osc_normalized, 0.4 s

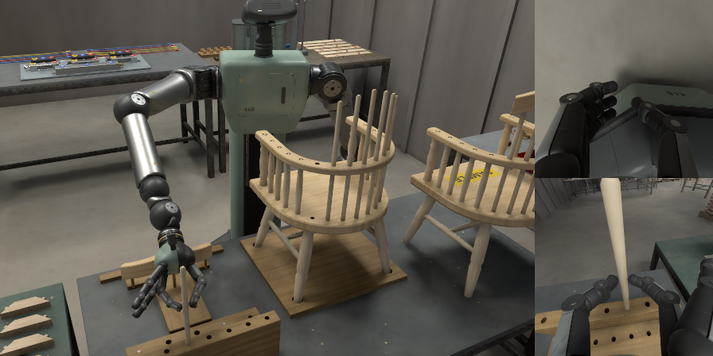R 887 -261 832, 90 21 -39, 22 -97 0, 14, tips 0 -17 144, 23 101 131, 0 14 145, -23 102 130. L -140 295 212, 0 -2 -100, 100 1 0, 20, tips 0 20 145, 23 -18 146, 0 -18 146, -23 -18 146. Base. Camera 1656 -192 1566, -87 12 -48, 12 99 3

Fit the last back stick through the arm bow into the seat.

[-0.001, 0.000, 0.003, 0.000, 0.000, 0.000, 1.00, 0.000, 0.036, -0.001, 0.000, 0.000, 0.000, 0.000, -0.040, 0.001, 0.000, 0.000, 0.000, 0.000, 0.000, 0.000, 0.000, 0.000, 0.000, 0.68, 0.000, 0.000, 0.000, 0.000, 0.000, 0.000, 0.000, 0.000, 0.000, 0.000, 0.000, 0.000, 0.000, 0.000, 0.000]
